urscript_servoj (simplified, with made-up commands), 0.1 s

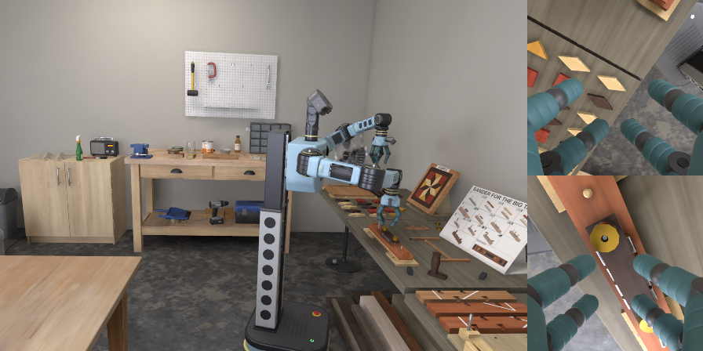R joints 86 27 -95 100 -95 84 -98, 441 -52 110, 0 0 -100, 99 -14 0, 27, tips 19 -22 131, 19 22 131, -19 22 131, -19 -22 131. L joints 121 63 -92 113 114 -107 100, 394 251 347, 0 -1 -100, -69 -73 0, 48, tips 19 32 131, 19 -32 131, -19 -13 131, -19 13 131. Torso joints 680. Base. Camera 236 -1767 660, -22 95 -21, 97 23 4
right: servoj([1.5042, 0.4664, -1.6651, 1.7458, -1.6515, 1.4588, -1.7125])
right: rq_move(192)
right: set_thumb([0.019, -0.022, 0.131])
right: set_index([0.019, 0.022, 0.131])
right: set_middle([-0.019, 0.022, 0.131])
right: set_ring([-0.019, -0.022, 0.131])
left: servoj([2.1201, 1.0944, -1.6108, 1.9712, 1.9892, -1.8711, 1.7522])
left: rq_move(146)
left: set_thumb([0.019, 0.032, 0.131])
left: set_index([0.019, -0.032, 0.131])
left: set_middle([-0.019, -0.013, 0.131])
left: set_ring([-0.019, 0.013, 0.131])
set_torso([0.680])
set_base([0.000, 0.000, 0.0000])

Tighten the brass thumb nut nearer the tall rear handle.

right: servoj([1.5080, 0.4196, -1.6680, 1.7189, -1.6418, 1.4522, -2.2170])
right: rq_move(191)
left: rq_move(145)
left: set_ring([-0.019, 0.013, 0.130])
set_base([0.000, 0.000, -0.0004])
